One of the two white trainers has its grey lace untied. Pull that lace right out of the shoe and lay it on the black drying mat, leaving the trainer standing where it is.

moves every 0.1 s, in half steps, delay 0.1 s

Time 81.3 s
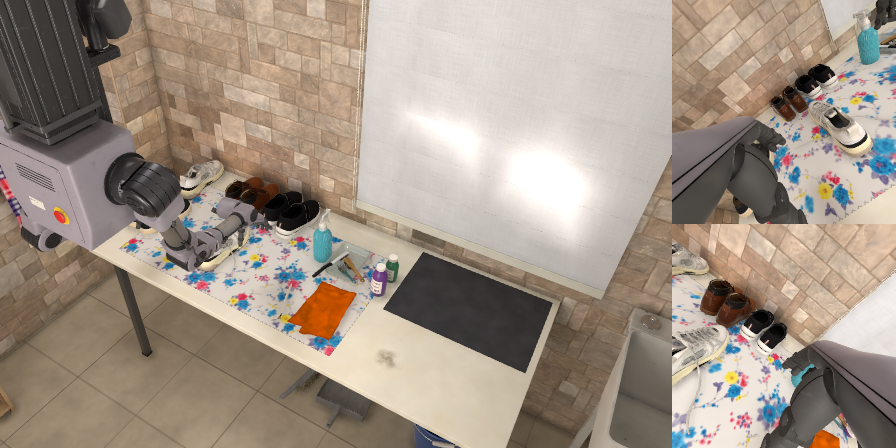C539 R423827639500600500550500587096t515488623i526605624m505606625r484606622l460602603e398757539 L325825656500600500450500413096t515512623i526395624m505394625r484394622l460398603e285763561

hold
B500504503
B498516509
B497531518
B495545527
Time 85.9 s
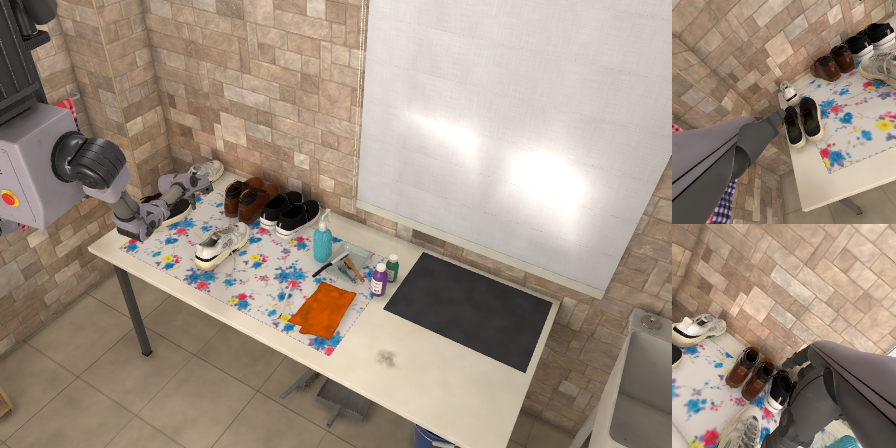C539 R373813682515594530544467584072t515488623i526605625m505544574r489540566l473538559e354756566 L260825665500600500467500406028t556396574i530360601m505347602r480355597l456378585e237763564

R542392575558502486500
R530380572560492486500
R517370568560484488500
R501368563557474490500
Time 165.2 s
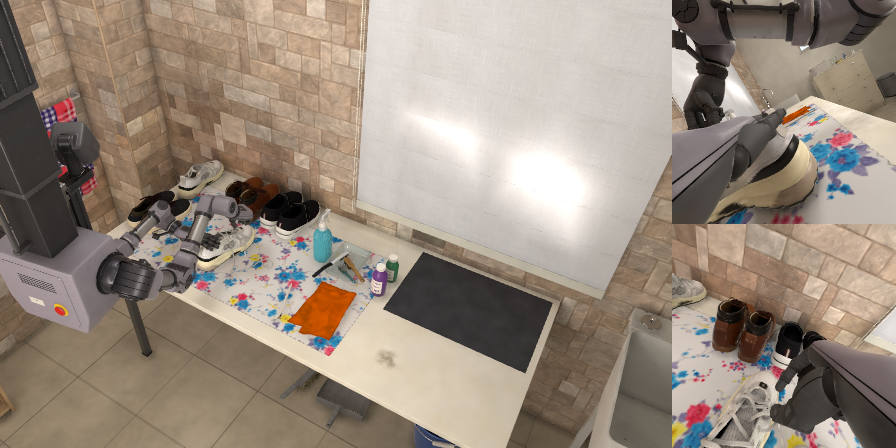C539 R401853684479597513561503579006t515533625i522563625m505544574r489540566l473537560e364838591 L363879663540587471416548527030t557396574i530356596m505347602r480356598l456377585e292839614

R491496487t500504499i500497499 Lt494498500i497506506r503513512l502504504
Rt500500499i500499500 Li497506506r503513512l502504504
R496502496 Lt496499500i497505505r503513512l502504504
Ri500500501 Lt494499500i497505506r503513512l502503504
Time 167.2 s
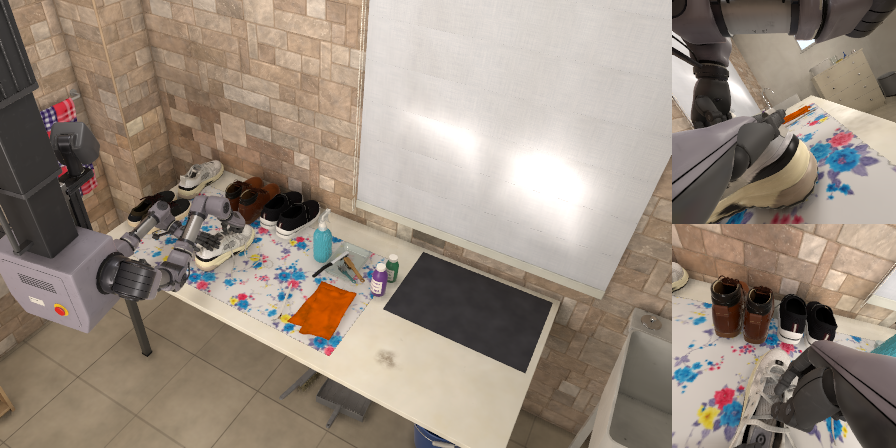C539 R392861682467594508573520565002t515534625i521559625m505544574r489540566l473537560e358838591 L363879663540587471416548526030t556397575i530357597m505347602r480355598l456377585e292839613

R494524497 Lt494498500i497505506r503513512l502504504
R496512498 Lt495498500i497504505r503513512l502504504
Li497505506r503513512l502503504
R496504496t500502500 Li497505506r503513512l502502503
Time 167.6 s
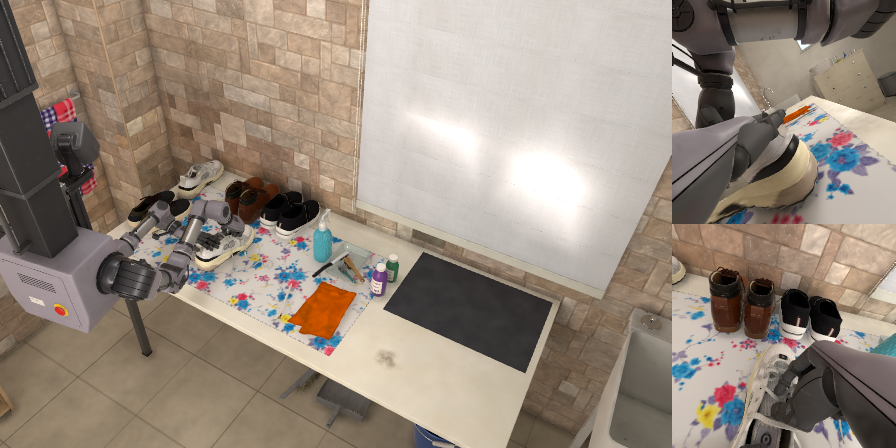C539 R391866682467594507573521565002t515534625i521559625m505544574r489540566l473537560e358839590 L363879663540587471416548526030t556396574i530356596m505347602r480355597l456379586e292839613

Rt500505500i500496500 Li497505506r503513512l502502503
Rt500506500 Li497506506r503512512l502503503
Rt500506500i500495500 Li497506507r503512512l502503503
Rt500506500i500495500 Li497506506r503512512l502503503
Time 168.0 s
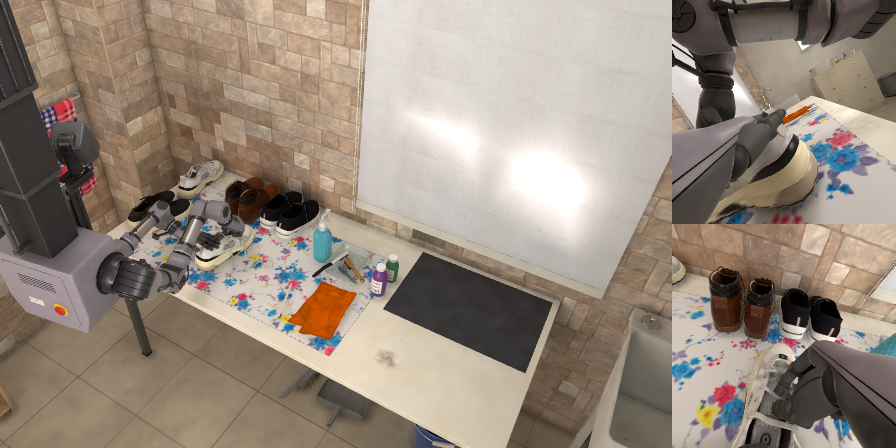C539 R391866682467594507573521565000t515538625i521556626m505544574r489540566l473537560e358839590 L363879663540587471416548526030t556396574i530356596m505347602r480355597l456378585e292839613

Rt500507500i500495500 Li497505506r503513513l502503504
Ri500494499 Li497506507r503513513l502502503
Rt500506499i499493498 Li497505506r503513513l502502503
Rt500510497i499492497 Lt494498500i497505506r503513512l502503503
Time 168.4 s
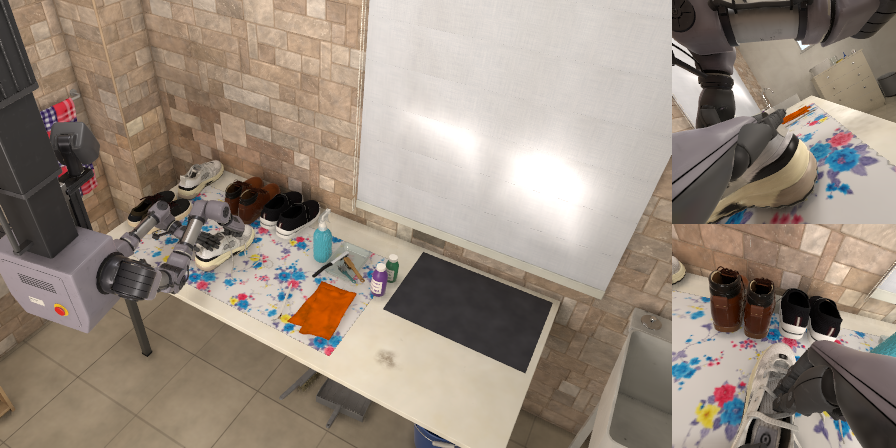C539 R391866682467594507573521565000t515542626i521553626m505544574r489540566l473537560e358839590 L363879663540587471416548526030t556396574i530357597m505347602r480355597l456378585e292839613

Rt502516495i499486495m500500497r500500498l500500498 Li497505506r503512512l502503503
Rt502522492i498480492r500500497 Li497506507r503512512l502503503
Rt503523492i498479491m500500497l500500497 Li497506507r503513512l502503504
Rm500500497r500500497 Li497506507r503513512l502503504
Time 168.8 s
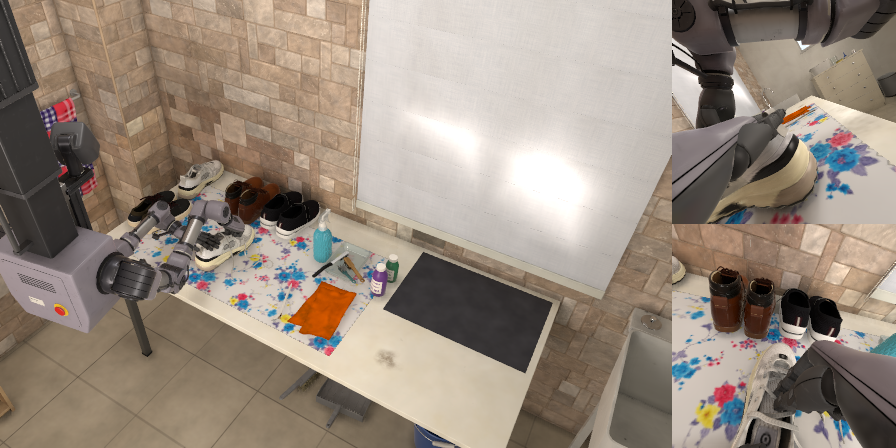C539 R391866682467594507573521565000t514543626i521552626m505544572r489540563l473537558e358839590 L363879663540587471416548526030t556396574i530356596m505347602r480355597l456379586e292839613

Rm500500497r500500497l500500498 Li497506507r503512512l502503504
Rm500500497l500500498 Li497506507r503513512l502502504
Rm500500497r500500497l500500498 Li497507507r503513512l502502503
R494490501502498502500m500500497l500500498 Li497507508r503513512l502502503
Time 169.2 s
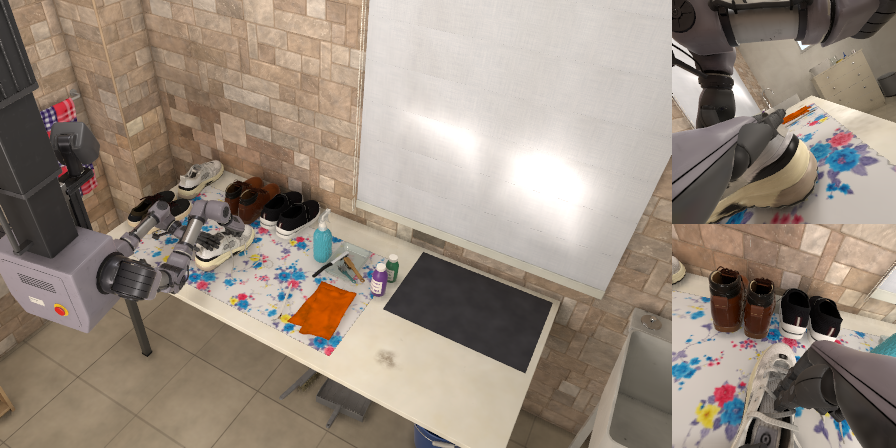C539 R391866682467594507573521565000t514543625i521552626m505544569r489540560l473537555e358839590 L363879663541587471416548527030t556396574i530357597m505347602r480356598l456377585e292839613

R489474507504494504500m500500497r500501497l500501498 Li497506507r503513512l502502503
R489464513504492504500m500500497l500501498 Li497505506r503512512l502502503
R486462515504492504500m500500497r500501498l500501498 Li497506507r503512512l502503504
R489472511504494504500m500500497r500501499 Li497507507r503512512l502505506
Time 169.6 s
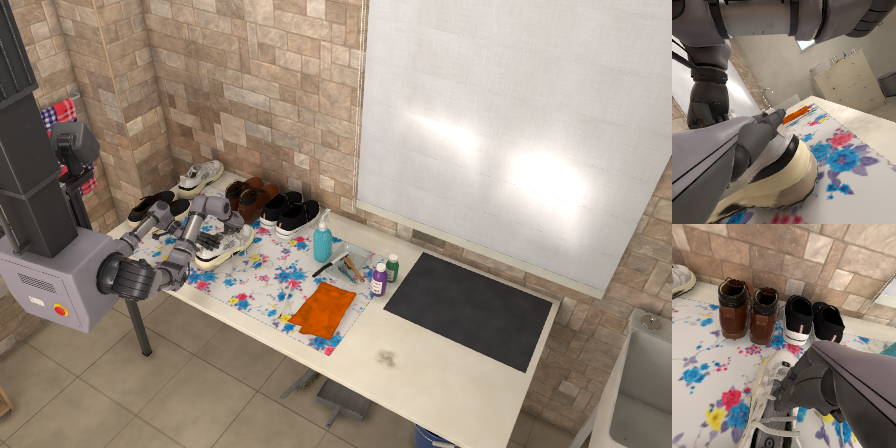C539 R390860684464593508570521568000t513543625i521552626m505545566r488541557l473538553e358837592 L363879663541587471416548526030t556396574i530356597m505347602r480355598l455376584e292840613

Rm500500497r500501499l500501499 Li497507507r503512512l502505506
Rr500501499l500501499 Lt495499500i497506507r503512511l502505505
Rr500501499 Li497506506r503512511l502504504
Rm500500499l500501499 Li497506506r503512511l502503503
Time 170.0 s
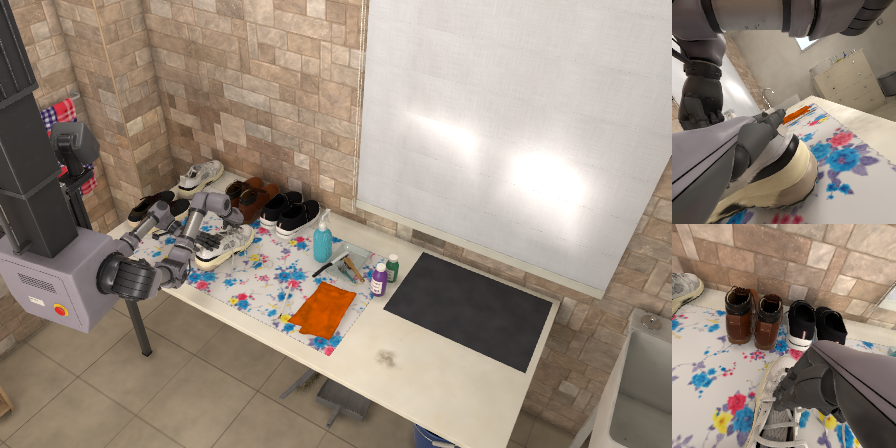C539 R389857686463592509568521570000t514543625i521552626m505545563r488542556l472539551e359836594 L363879663541587471416548526030t556397574i530357597m505347602r480355598l456379586e292840613

Lt497499500i497506506r503512511l502502502
Lt499499500i497504505r503512512l502503503
Li497504505r503513512l502503504
Lt497499500i497504506r503513512l502504504
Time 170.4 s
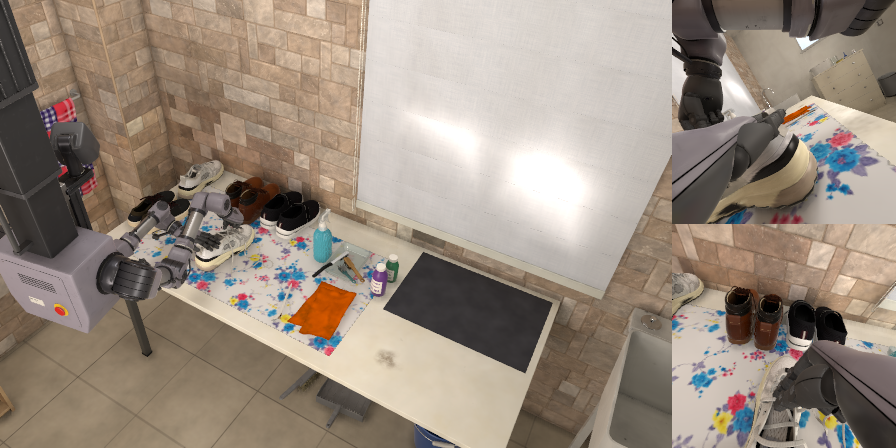C539 R389857686463592509568521570000t514543625i521552626m505545563r488543556l472540551e359836594 L363879663540587471416548526030t557397574i530357597m505347602r480355597l456379586e292839613

R494500501500498500500 Lt494498500i497505507r503513512l502503504
R483492512504496500500 Li497506507r503513512l501502503
R473486525508494501500 Li497508509r503513512l501501502
R468490531510492501500 Li497508509r503513512l501502502
